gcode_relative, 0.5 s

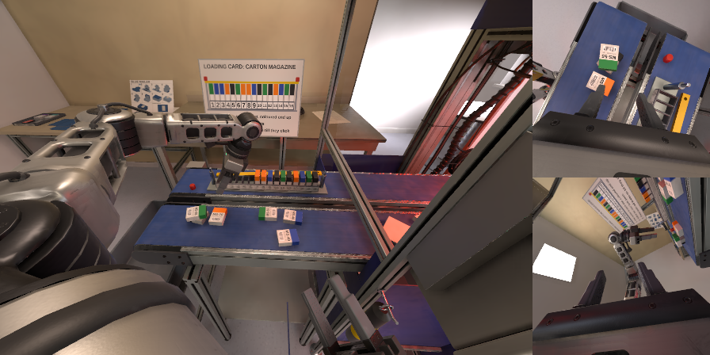R 252 43 1055, 47 84 26, -24 40 -88, 57. L 380 427 1004, -36 32 -87, 71 70 -4, 56. Base. Head 36 38. Camera 110 51 1373, 64 46 -61, 59 -81 0

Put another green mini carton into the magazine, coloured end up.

T2 G91 G1 X-50.4 Y2.7 Z-23.7 A17.1 B13.8 C7.2 S56.0
